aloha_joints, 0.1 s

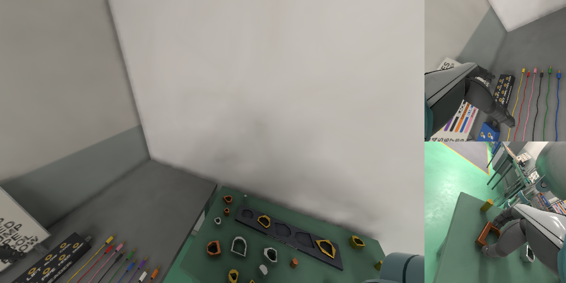R joints -55 34 43 78 83 -94 -153, -54 -526 21, 0 0 -100, -16 99 0, 52, tips 15 12 124, 24 80 125, 7 80 125. L joints 110 82 -122 129 50 -55 61, 408 341 257, 0 0 -100, -100 0 0, 96, tips 15 12 123, 21 -106 124, 4 -106 125. Torso joints 469. Base. Head -25 30. Camera 108 -38 691, 79 -36 -50, -42 -91 0
[1.923, 1.434, -2.131, 2.257, 0.880, -0.964, 1.061, 1.00, 0.015, 0.012, 0.123, 0.021, -0.106, 0.124, 0.004, -0.106, 0.125, -0.953, 0.601, 0.753, 1.357, 1.456, -1.639, -2.675, 0.55, 0.015, 0.012, 0.124, 0.024, 0.080, 0.125, 0.007, 0.080, 0.125, 0.469, 0.000, 0.000, 0.000, -0.435, 0.523]

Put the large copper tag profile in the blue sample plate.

[1.923, 1.435, -2.131, 2.256, 0.880, -0.963, 1.060, 1.00, 0.015, 0.012, 0.123, 0.021, -0.106, 0.124, 0.004, -0.106, 0.125, -0.974, 0.593, 0.786, 1.404, 1.476, -1.655, -2.623, 0.39, 0.016, 0.035, 0.120, 0.023, 0.069, 0.124, 0.007, 0.069, 0.123, 0.469, 0.000, 0.000, 0.000, -0.433, 0.525]
